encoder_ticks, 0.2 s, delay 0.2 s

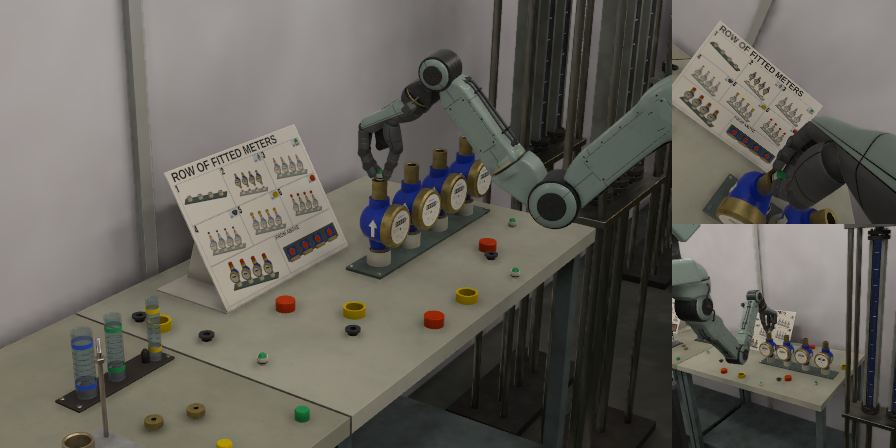R joints -35 35 105 -9 -102 7, 613 359 221, 3 -1 -100, 92 39 2, 10, tips 20 40 149, 31 68 150, 9 69 150, -14 52 68. Torso joints 650. Base. Camera -1157 1572 941, 79 -49 -37, -53 -85 0
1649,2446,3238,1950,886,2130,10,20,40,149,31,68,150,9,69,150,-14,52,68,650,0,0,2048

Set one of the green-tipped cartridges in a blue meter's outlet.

1649,2440,3234,1950,897,2132,0,20,50,146,31,66,149,8,61,146,-14,52,68,650,0,0,2048
